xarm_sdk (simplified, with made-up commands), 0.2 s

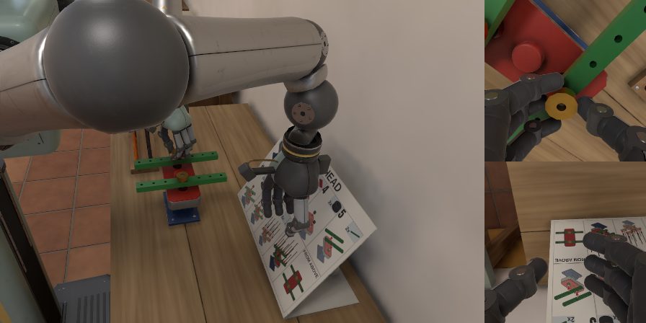R 505 -357 288, -1 1 -100, 0 100 1, 34, tips 0 -26 145, 23 25 147, 0 26 147, -23 25 147. L 368 64 169, 3 -1 -100, -59 81 -3, 25, tips 0 19 145, 23 -11 145, 0 -24 147, -23 -10 144. Base. Camera 259 -762 746, 28 76 -59, 95 -30 8
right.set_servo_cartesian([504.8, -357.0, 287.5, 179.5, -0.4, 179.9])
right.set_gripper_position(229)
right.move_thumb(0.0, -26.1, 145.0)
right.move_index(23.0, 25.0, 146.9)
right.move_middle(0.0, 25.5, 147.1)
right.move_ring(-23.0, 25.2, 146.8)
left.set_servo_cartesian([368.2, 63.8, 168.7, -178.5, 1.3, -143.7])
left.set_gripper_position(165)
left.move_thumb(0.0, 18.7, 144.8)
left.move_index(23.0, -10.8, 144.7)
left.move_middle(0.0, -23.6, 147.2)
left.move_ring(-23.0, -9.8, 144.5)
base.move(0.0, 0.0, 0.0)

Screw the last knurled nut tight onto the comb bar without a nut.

right.set_servo_cartesian([504.8, -356.8, 287.6, 179.6, -0.3, 179.9])
right.set_gripper_position(230)
right.move_thumb(0.0, -26.5, 145.1)
right.move_index(23.0, 25.8, 146.9)
right.move_middle(0.0, 25.7, 147.0)
right.move_ring(-23.0, 24.5, 146.7)
left.set_servo_cartesian([369.5, 64.0, 168.2, -179.9, 1.1, -172.1])
left.set_gripper_position(65)
left.move_thumb(0.0, 7.9, 140.9)
left.move_index(23.0, -10.1, 144.0)
left.move_middle(0.0, -6.0, 141.7)
left.move_ring(-23.0, -9.7, 144.4)
base.move(-0.1, 0.0, 0.0)
